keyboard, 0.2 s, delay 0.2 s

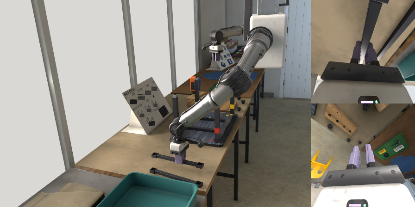R 423 408 2151, 0 100 0, -46 0 89, 16. L 64 702 1217, 0 100 1, -51 0 -86, 15. Base. Camera 754, -2 32 95, 100 8 0

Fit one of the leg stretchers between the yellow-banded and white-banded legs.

L> d21 r20 w47 i1 e15 x15
